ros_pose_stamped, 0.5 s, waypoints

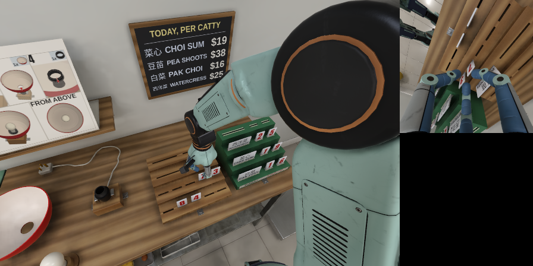R 378 126 957, -1 -1 -100, 98 20 -1, 23, tips 0 -20 146, 17 10 146, -17 9 147. Base. Head -10 48. Camera 49 196 1535, 66 -12 -74, -18 -98 0
pose: {position: {x: 0.3781, y: 0.1255, z: 0.9571}, orientation: {x: 0.632, y: 0.775, z: -0.009, w: 0.000}}
gripper: {position: 0.0233}
thumb: {thumb_x: 0.0000, thumb_y: -0.0201, thumb_z: 0.1463}
index: {index_x: 0.0173, index_y: 0.0096, index_z: 0.1464}
middle: {middle_x: -0.0165, middle_y: 0.0094, middle_z: 0.1465}
base: {forward: 0.0000, left: 0.0000, turn_left: 0.000}
head: {pan: -0.181, tilt: 0.840}

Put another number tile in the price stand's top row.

pose: {position: {x: 0.3188, y: 0.2184, z: 0.9079}, orientation: {x: 0.636, y: 0.771, z: -0.005, w: -0.001}}
gripper: {position: 0.0237}
index: {index_x: 0.0174, index_y: 0.0096, index_z: 0.1465}
middle: {middle_x: -0.0168, middle_y: 0.0095, middle_z: 0.1467}
head: {pan: -0.181, tilt: 0.842}
